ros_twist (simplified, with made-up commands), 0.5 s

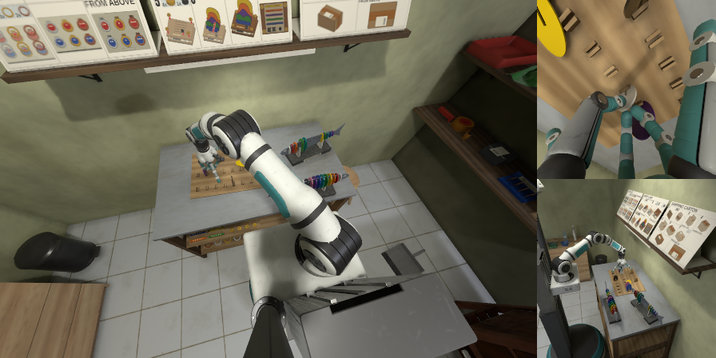R 637 338 78, 0 0 -100, 6 100 0, 13, tips 0 -14 146, 113 -37 129, 8 12 147, -8 12 146, -111 -36 131. Base. Head -14 59. Camera 9 173 896, 50 -13 -86, -24 -97 0

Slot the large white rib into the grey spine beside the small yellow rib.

twist: {linear: {x: 0.001, y: 0.000, z: -0.004}, angular: {x: 0.00, y: 0.00, z: 0.00}}
gripper: {position: 0.000}
thumb: {thumb_x: 0.000, thumb_y: 0.014, thumb_z: 0.000}
index: {index_x: 0.000, index_y: 0.000, index_z: 0.000}
middle: {middle_x: -0.009, middle_y: -0.013, middle_z: 0.002}
ring: {ring_x: 0.009, ring_y: -0.013, ring_z: 0.002}
little: {little_x: 0.000, little_y: 0.000, little_z: 0.000}
cmd_vel: {linear: {x: 0.000, y: 0.000}, angular: {z: 0.000}}
head: {pan: 0.00, tilt: 0.00}
